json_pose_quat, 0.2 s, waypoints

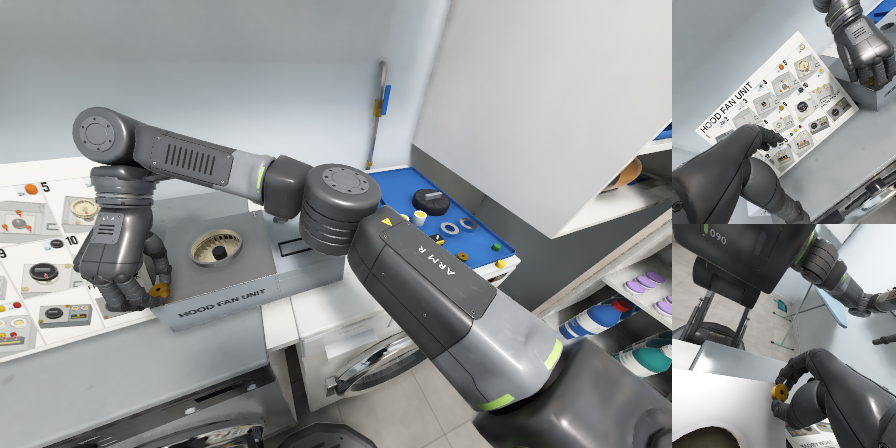R 419 161 112, 0 -1 -100, -93 38 -1, 19, tips 15 30 124, 24 64 125, 6 64 125, -10 40 64, -21 39 58. L 332 423 204, 0 0 -100, -100 9 0, 96, tips 15 12 123, 21 -106 124, 4 -106 125, -13 -107 122, -28 -104 102. Base. Head -20 35. Camera 143 -25 443, 68 -28 -67, -34 -94 5
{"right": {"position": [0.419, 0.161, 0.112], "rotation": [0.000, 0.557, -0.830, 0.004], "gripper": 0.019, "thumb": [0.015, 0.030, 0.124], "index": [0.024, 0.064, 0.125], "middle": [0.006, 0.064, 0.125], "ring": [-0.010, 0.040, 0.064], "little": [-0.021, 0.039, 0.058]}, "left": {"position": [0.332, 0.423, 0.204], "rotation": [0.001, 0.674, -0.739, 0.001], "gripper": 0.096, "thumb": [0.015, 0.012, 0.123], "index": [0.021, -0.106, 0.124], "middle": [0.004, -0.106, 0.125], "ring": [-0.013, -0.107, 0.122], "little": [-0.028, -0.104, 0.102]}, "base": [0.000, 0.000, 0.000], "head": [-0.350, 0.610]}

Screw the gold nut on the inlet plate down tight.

{"right": {"position": [0.419, 0.159, 0.112], "rotation": [-0.002, 0.338, -0.941, 0.001], "gripper": 0.004, "thumb": [0.015, 0.038, 0.122], "index": [0.023, 0.062, 0.125], "middle": [0.006, 0.061, 0.124], "ring": [-0.010, 0.040, 0.061], "little": [-0.020, 0.039, 0.056]}, "left": {"position": [0.332, 0.421, 0.204], "rotation": [0.000, 0.674, -0.739, 0.001]}}
